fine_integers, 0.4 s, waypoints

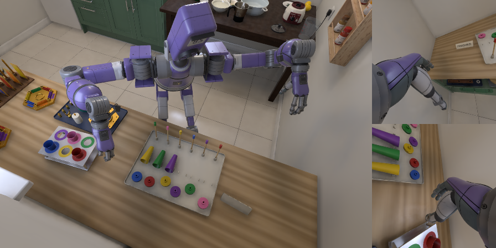R 472 -377 150, -5 -37 -93, 93 32 -18, 51, tips 15 14 125, 24 80 125, 6 80 125, -10 40 66. L 413 440 300, 0 0 -100, -100 0 0, 96, tips 15 12 123, 21 -106 124, 4 -106 125, -13 -107 122. Base. Camera 904 -128 944, -55 13 -83, 15 99 5
47179,-37692,14955,16626,24152,-5032,5078,1507,1393,12481,2390,7964,12521,644,7979,12542,-985,4046,6580,41260,44014,30045,22213,-22209,-7,9600,1504,1203,12307,2108,-10568,12423,398,-10622,12529,-1253,-10690,12154,0,0,0

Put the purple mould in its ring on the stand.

50255,-26669,14539,14924,29163,-2479,5099,1438,1381,12479,2388,7982,12522,641,7991,12542,-984,4028,6515,41251,44016,30049,22211,-22208,1,9600,1504,1203,12307,2108,-10568,12423,398,-10622,12529,-1253,-10690,12154,7,15,1
